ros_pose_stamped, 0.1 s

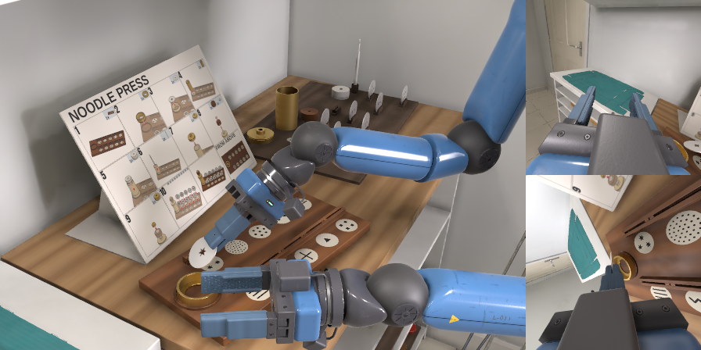R 593 92 96, 64 43 -64, -47 -44 -77, 1. L 533 337 191, 96 26 0, 26 -96 0, 63. Base. Camera 384 842 670, 15 -85 -50, -98 -18 1
right_pose: {position: {x: 0.5933, y: 0.0924, z: 0.0962}, orientation: {x: -0.819, y: 0.385, z: -0.218, w: 0.365}}
right_gripper: {position: 0.0008}
left_pose: {position: {x: 0.5328, y: 0.3368, z: 0.1912}, orientation: {x: -0.700, y: -0.094, z: -0.702, w: 0.094}}
left_gripper: {position: 0.0629}
base: {forward: 0.0000, left: 0.0000, turn_left: 0.000}

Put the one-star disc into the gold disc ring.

right_pose: {position: {x: 0.5954, y: 0.1246, z: 0.0875}, orientation: {x: -0.794, y: 0.416, z: -0.210, w: 0.391}}
right_gripper: {position: 0.0003}
left_pose: {position: {x: 0.5328, y: 0.3362, z: 0.1913}, orientation: {x: -0.700, y: -0.093, z: -0.702, w: 0.094}}
base: {forward: -0.0002, left: 0.0000, turn_left: 0.000}
